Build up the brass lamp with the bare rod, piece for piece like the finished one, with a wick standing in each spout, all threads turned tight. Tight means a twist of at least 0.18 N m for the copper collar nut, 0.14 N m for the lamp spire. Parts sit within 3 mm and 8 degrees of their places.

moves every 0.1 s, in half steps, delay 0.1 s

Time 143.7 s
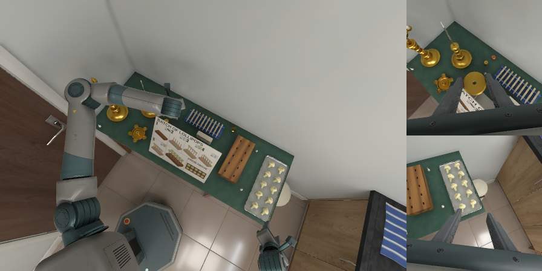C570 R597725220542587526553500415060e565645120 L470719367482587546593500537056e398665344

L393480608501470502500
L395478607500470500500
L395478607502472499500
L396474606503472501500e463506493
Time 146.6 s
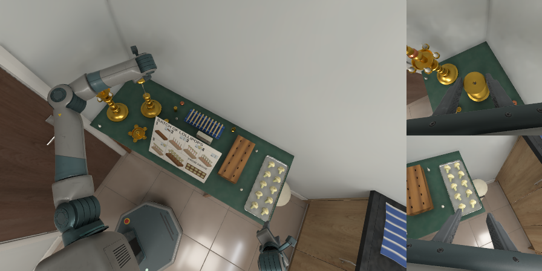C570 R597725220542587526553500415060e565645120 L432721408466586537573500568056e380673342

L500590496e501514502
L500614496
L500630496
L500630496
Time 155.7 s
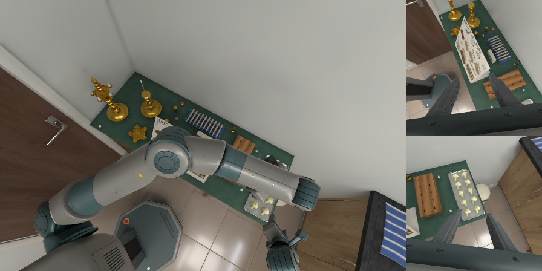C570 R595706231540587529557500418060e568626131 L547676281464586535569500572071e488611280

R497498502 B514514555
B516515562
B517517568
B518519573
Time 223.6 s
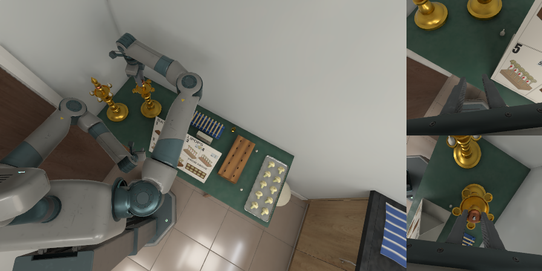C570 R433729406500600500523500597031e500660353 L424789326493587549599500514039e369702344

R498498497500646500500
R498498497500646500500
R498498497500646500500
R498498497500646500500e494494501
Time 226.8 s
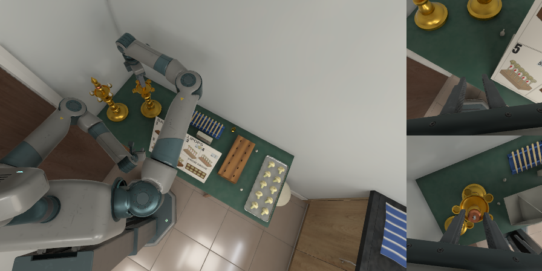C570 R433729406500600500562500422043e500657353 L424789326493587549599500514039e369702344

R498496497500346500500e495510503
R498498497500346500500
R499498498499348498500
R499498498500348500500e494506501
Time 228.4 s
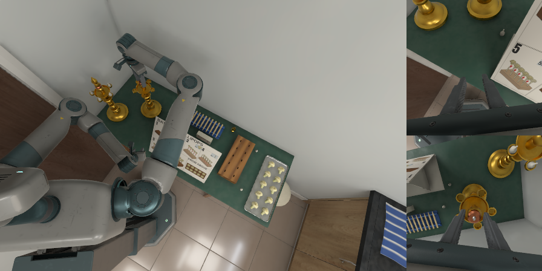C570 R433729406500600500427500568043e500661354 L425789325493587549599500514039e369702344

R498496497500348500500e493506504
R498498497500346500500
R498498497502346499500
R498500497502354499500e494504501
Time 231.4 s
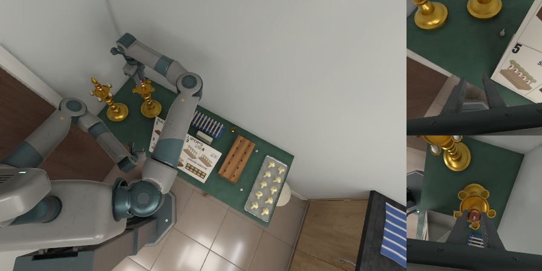C570 R433729406500600500547500588031e500660353 L425789326493587549599500514039e369702344

R496498498500654500500
R496498498500654500500e494494501
R496498498500654500500
R496498498500654500500e493488500
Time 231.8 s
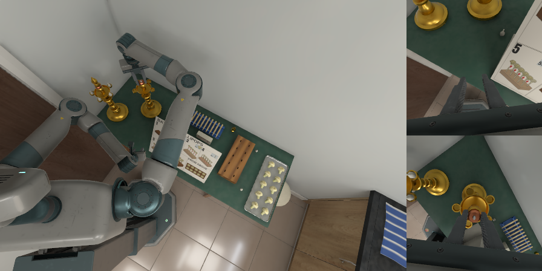C570 R433729406500600500597500525031e500658353 L424789326493587549599500514039e369702344

R497498499500652500500
R497498499500652500500
R497498499500652500500
R499496498502654499500e496490500
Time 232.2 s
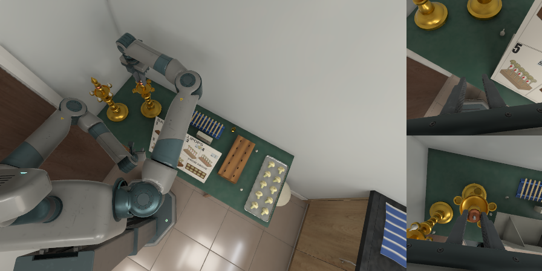C570 R433729406500600500585500447031e499657353 L424789325493587549599500514039e369703344

R499496498502654499500
R499496498502654499500
R498496497500646500500e494490501
R498496497500608500500
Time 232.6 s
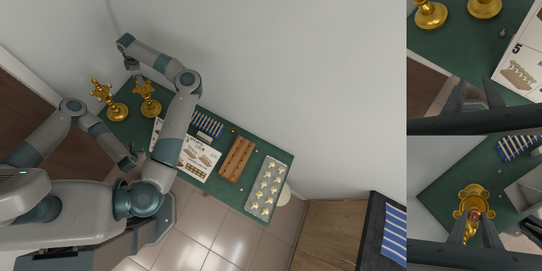C570 R433729406500600500518500402031e499655353 L424789326493587549599500514039e369702344

hold
hold
R498496497500510500500
hold
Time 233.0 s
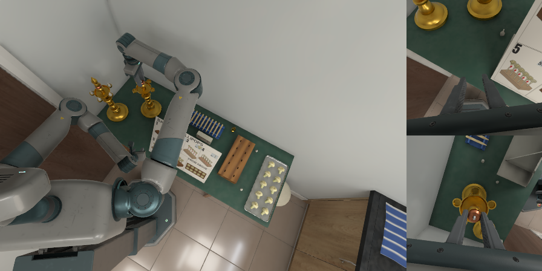C570 R433729406500600500473500404031e499654353 L424789326493587549599500514039e369702344

hold
hold
R498496497500500500513
hold
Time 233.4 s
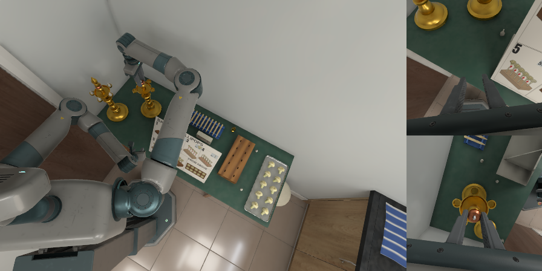C570 R433729406500600500471500404031e499654353 L424789326493587549599500514039e369702344

hold
hold
R499500498502492499500
R499500498502454499500
R498498497500410500500
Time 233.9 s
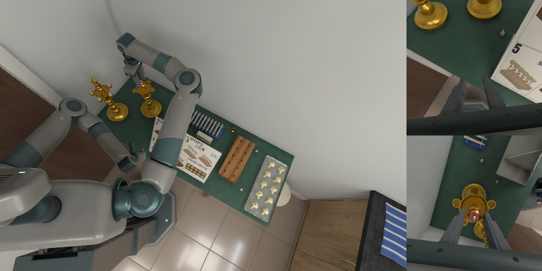C570 R433729406500600500471500404044e499654353 L424789326493587549599500514039e369702344

R498498497500374500500e497512502
R496496498500356500500
R499498498500350500500
R498498497500348500500e495510503
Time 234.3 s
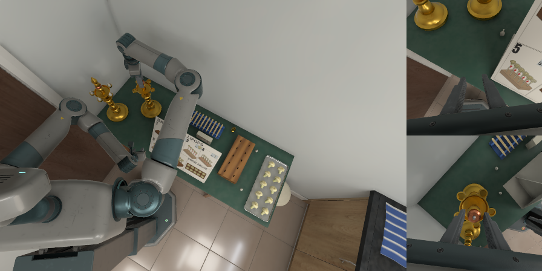C570 R433729406500600500526500403044e499655353 L424789326493587549599500514039e369702344

R499498498500348500500
R498498497500346500500
R498498497500346500500
R498498497500346500500e495512503
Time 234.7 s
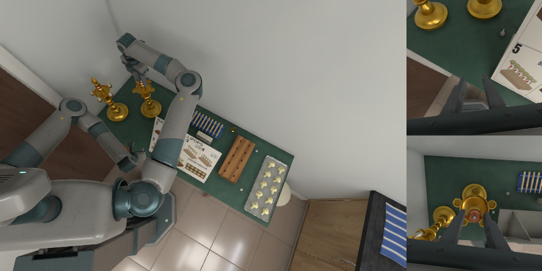C570 R433729407500600500588500453044e500657353 L424789326493587549599500514039e369702344

R498498497502348499500
R499496498502348499500
R498498497502348499500e493510504
R498498497499346498500
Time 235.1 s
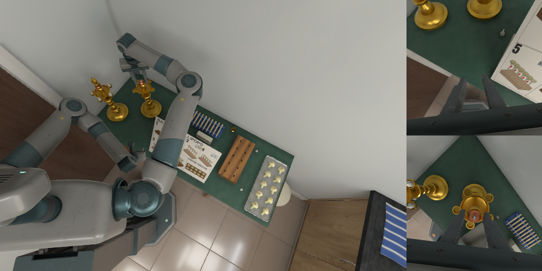C570 R433729406500600500594500533044e500658353 L424789326493587549599500514039e369702344

R498498497499346498500
R496498498500346500500e492506502
R497498499500348500500
R499498498502348499500
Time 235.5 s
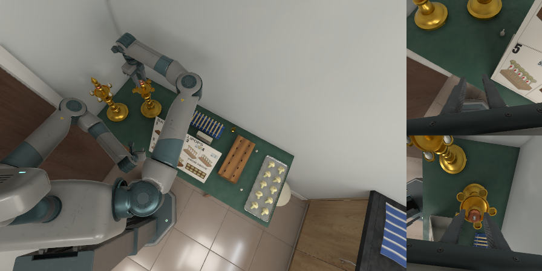C570 R433729406500600500540500592044e500660354 L424789326493587549599500514039e369702344

R498496497500348500500
R498498497500346500500e497508502
R498498497500346500500
R499498498500346500500
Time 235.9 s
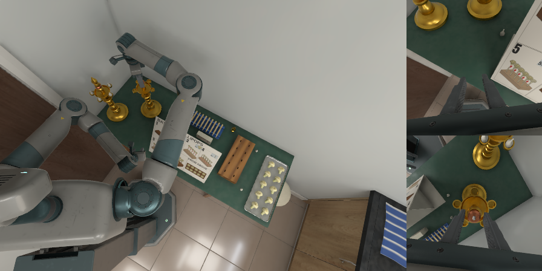C570 R433729406500600500460500592044e500661354 L424789326493587549599500514039e369703344

R498498497500348500500e496504500
R498498497500348500500
R498498497500348500500
R496496498500346500500e497506502
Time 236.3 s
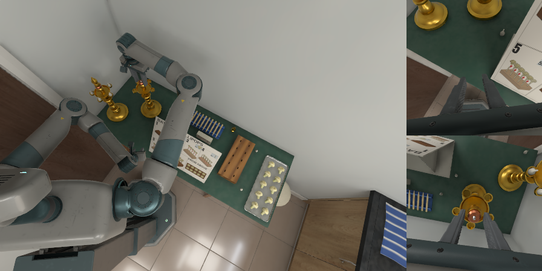C570 R433729406500600500406500533044e500661354 L424789325493587549599500514039e369703344

R496496498500346500500
R498498497500354500500
R498500497500392500500
hold
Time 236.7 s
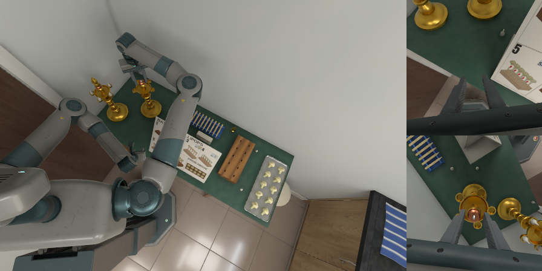C570 R433729406500600500411500454044e500662354 L424789326493587549599500514039e369702344

hold
R499498498500492500460
R498498497500498500460
R498496497500500500460
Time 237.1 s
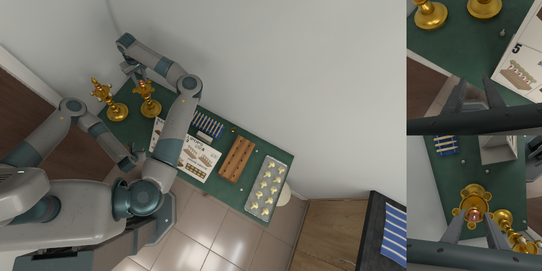C570 R433729407500600500427500432042e500663354 L424789326493587549599500514039e369702344

R498496497500500500490
R498496497500500500490
R498496497500500500490
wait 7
R499494494
hold
hold
hold
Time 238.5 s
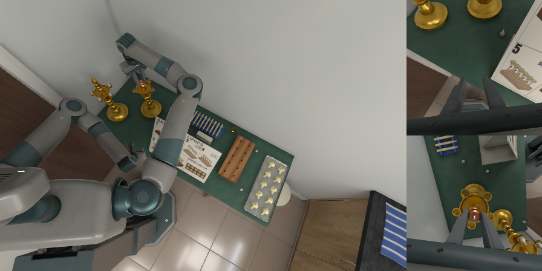C570 R433729407500600500427500432031e500663354 L424789326493587549599500514039e369702344

R499494494500546500500e496494500
R499494494500592500500
R499494494500630500500
R499494494500646500500e494494501
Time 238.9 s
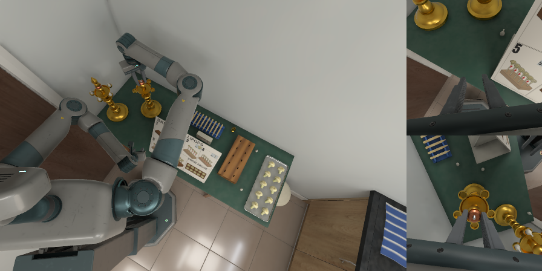C570 R433729407500600500412500453031e500662354 L424789326493587549599500514039e369702344

R497494495500650500500
R497494495500652500500
R497494495500654500500e494494501
R497494495500654500500
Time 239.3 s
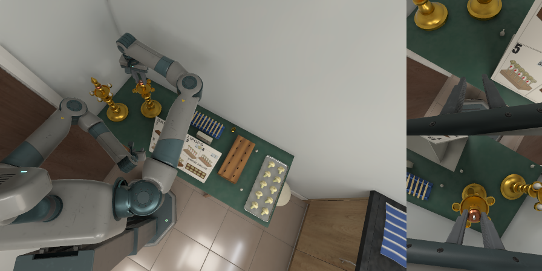C570 R433729407500600500405500530031e500661354 L424789326493587549599500514039e369703344

R497494495500656500500
R497494495500654500500
R497494495500654500500e494494501
R497494495500654500500
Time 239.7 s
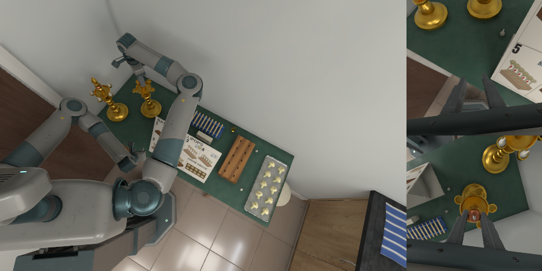C570 R433729407500600500457500590031e500661353 L425789326493587549599500514039e369702344

R497494495500654500500
R497494495500654500500e494492501
R495494496500654500500
R495494496500654500500
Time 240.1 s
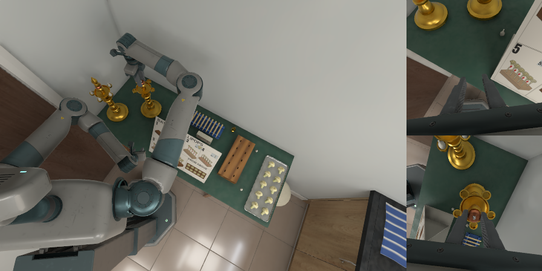C570 R433729406500600500538500593031e500660353 L424789326493587549599500514039e369702344

R496494498500654500500e492496502
R496494498500652500500
R496494498500652500500e494492501
R498494497500654500500
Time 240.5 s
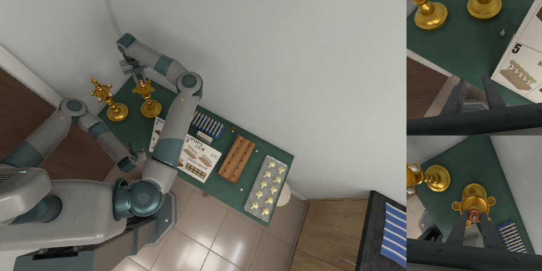C570 R433729406500600500593500536031e500659353 L425789326493587549599500514039e369702344

R498494497500654500500
R498494497500654500500e494492501
R498494497500654500500
R498494497500652500500e491484501
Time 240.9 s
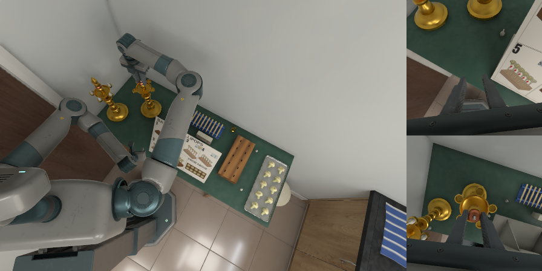C570 R433729406500600500590500456031e500658353 L424789326493587549599500514039e369702344

R498494497500652500500
R498494497500652500500
R498494497500654500500
R498494497500646500500e492492502
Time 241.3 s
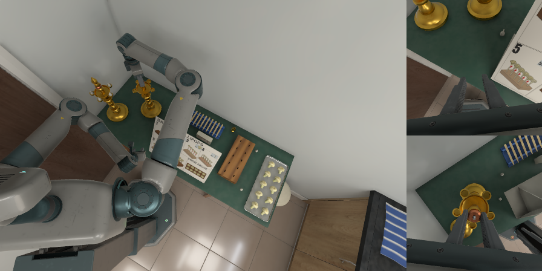C570 R433729406500600500529500404031e500655353 L424789326493587549599500514039e369702344

R498494497500608500500
R500494496500564500500
hold
hold
